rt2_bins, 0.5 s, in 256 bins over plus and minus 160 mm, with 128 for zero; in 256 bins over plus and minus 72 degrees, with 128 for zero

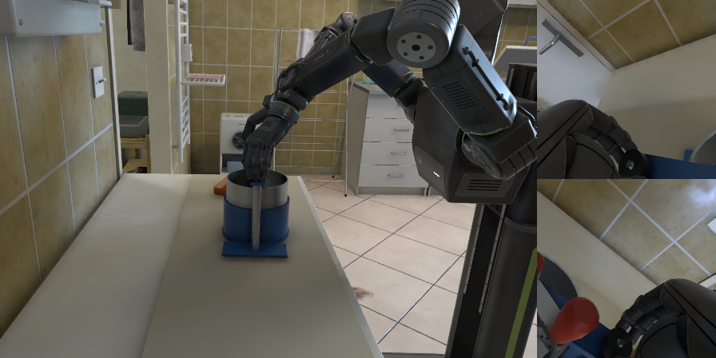R 536 -61 995, 2 -1 -100, 99 -10 2, 19, tips 11 24 104, 18 57 105, 4 54 104, -10 52 102, -23 53 92. L 536 140 995, 1 0 -100, -69 -72 0, 20, tips 13 -24 104, 18 -57 105, 3 -56 105, -10 -52 102, -23 -54 92. Base. Camera 538 997 1275, -3 -95 -32, -100 1 4

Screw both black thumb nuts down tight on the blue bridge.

0 128 129 128 127 129 183 167 123 105 135 128 142 131 127 136 130 128 131 128 128 130 128 128 128 128 128 128 128 238 127 132 130 129 126 130 128 128 129 128 128 128 128 128 128 128 128 128
